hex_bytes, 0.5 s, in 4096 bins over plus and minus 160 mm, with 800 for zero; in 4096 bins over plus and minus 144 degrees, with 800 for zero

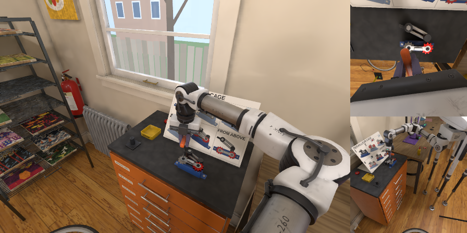R 38 451 494, -1 100 0, 96 1 -28, 15. Base. Head -8 33. Camera 594, 0 55 84, 100 0 0

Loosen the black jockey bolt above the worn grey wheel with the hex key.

7EE7ED7FE80180148EFF8800800800800800
